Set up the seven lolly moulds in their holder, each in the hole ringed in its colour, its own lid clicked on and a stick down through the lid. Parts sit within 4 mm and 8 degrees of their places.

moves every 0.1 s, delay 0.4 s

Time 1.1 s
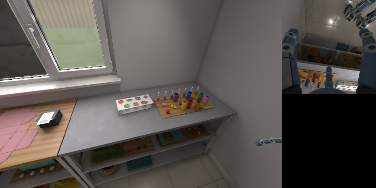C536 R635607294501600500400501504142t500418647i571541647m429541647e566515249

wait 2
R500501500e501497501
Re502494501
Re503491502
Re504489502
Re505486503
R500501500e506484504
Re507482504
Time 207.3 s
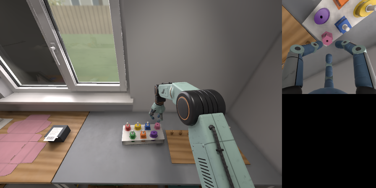C536 R533652388498600500462499592035t500474646i522513647m478513646e543554310

R552503496
R553504496
R552506497
R552507497
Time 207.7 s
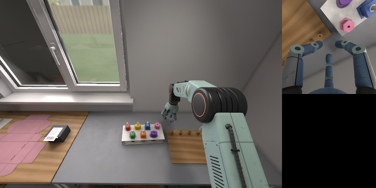C536 R556651387499600500462499592035t500474646i522513647m478513646e554551309

R552508497
R552510496
R551511497
R550512497
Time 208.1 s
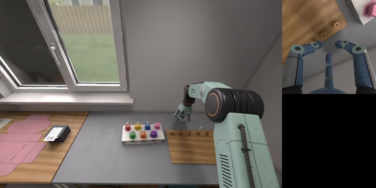C536 R579653385499600500462500592035t500474646i522513647m478513646e565552309

R547513497
R540514497
R530513498
R518511499
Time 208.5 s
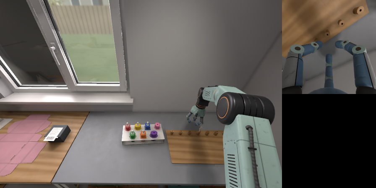C536 R601657384499600500462500592035t500474646i522513647m478513646e576557310

R508507500
hold
R500501500
hold
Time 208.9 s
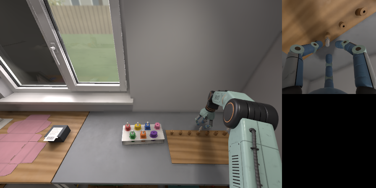C536 R617663383499600499462500592035t500474646i522513647m478513646e585564311

hold
R500505500t500505500i495497499m504498500
R500510500
R500515500t500505500i495497500m504498500
R500516500t500505500i496498500m504498500
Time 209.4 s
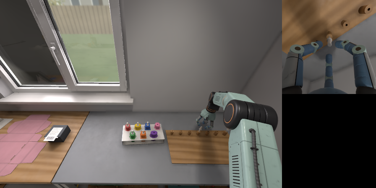C536 R618665383500600500462500592035t500474646i522513647m478513646e586566311

R500514500t500505500i496498500m504498500
R500510500t500505500i496497500m504498500
Rt500505500i496498500m504498500
Rt500505500i496498500m504497500
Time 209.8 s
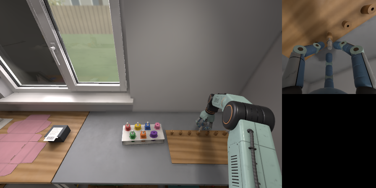C536 R618669383499600500462500592025t500480646i517510647m482510646e587568312

R500500500t500505500i496498500m504497500
Rt500505500i496497500m504497500
Rt500501499i498499499m502499499
Rt500504497i494496496m506497496
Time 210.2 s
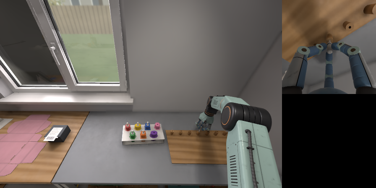C536 R618673383499600500462500592015t500486647i513508647m486508647e587571313

Rt500507496i490494494m510494494
Rt500508496i490494494m510494494
R500499500
R500494500
R500487500i491495495
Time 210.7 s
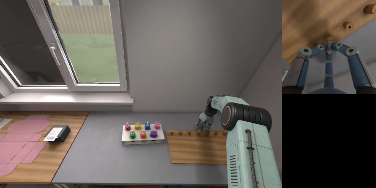C536 R618673383500600500462500592009t500489647i511506647m489507647e587570313

R500477500
R499470500
R494468499
R486470498
